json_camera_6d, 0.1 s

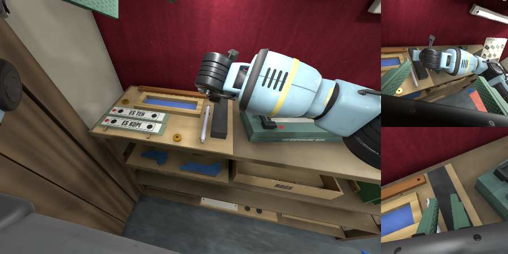R 112 -117 516, 29 0 96, 92 27 -28, 22. L -60 -124 133, 71 -13 70, 68 37 -63, 110. Base. Camera 425, 0 -68 -73
{"right": {"position": [0.112, -0.117, 0.516], "rotation": [0.255, -0.964, -0.080, 0.922, 0.267, -0.281], "gripper": 0.022}, "left": {"position": [-0.060, -0.124, 0.133], "rotation": [0.179, -0.921, -0.347, 0.685, 0.370, -0.628], "gripper": 0.110}, "base": [0.000, 0.000, 0.000]}

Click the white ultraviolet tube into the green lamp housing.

{"right": {"position": [0.088, -0.103, 0.519], "rotation": [0.167, -0.984, -0.055, 0.942, 0.176, -0.286], "gripper": 0.024}, "left": {"position": [-0.060, -0.124, 0.133], "rotation": [0.179, -0.921, -0.347, 0.685, 0.370, -0.628], "gripper": 0.110}, "base": [0.000, 0.000, 0.000]}
